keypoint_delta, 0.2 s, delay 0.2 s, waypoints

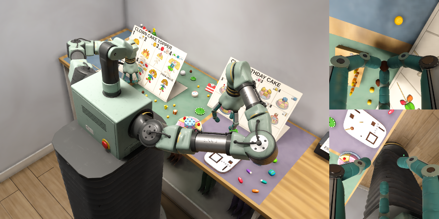R 288 906 913, 0 100 0, -66 0 -75, 53, tips 0 -35 147, 30 17 147, -30 18 146. L -145 1200 1506, 0 100 0, -9 0 100, 12, tips 0 15 132, 12 -7 132, -12 -6 132. Base. Camera 2018, 3 68 73, 100 -4 0

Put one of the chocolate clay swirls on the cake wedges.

R501500500496501496502500502t500500500i500500500m500500500 L572454406514501486505500510t500498498i496502498m504501497 B500500500
